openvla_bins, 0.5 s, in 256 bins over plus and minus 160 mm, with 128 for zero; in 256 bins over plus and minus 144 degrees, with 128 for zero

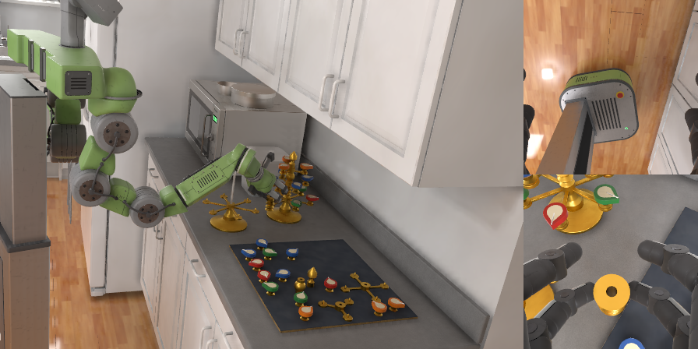R 38 62 1918, 39 42 82, 79 30 -53, 42, tips 18 -29 146, 18 29 146, -18 20 145, -18 -19 145. L -785 -29 2268, -13 93 34, 91 -2 41, 126, tips 18 74 147, 18 -74 147, -18 -74 147, -18 74 147. Base. Camera 893, 13 -93 -35

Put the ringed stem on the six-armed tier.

77 42 160 127 129 129 86 128 128 128 128 128 128 128 128 128 128 128 128 128 128 128 128 128 128 255 128 128 128 128 128 128 128 128 128 128 128 128 128 128 128
